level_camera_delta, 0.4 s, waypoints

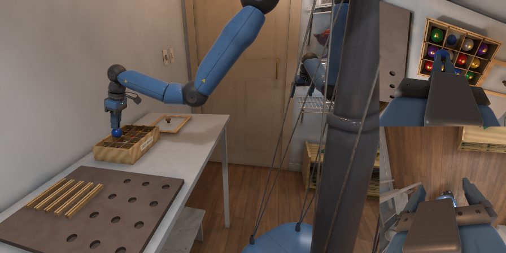R 632 397 1345, 3 94 34, 100 0 -9, 94. L -352 333 918, -26 96 6, 24 0 97, 11. Base. Camera 477, -4 37 93, 100 9 0

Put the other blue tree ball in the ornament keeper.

R500500500 L462507545501511501497
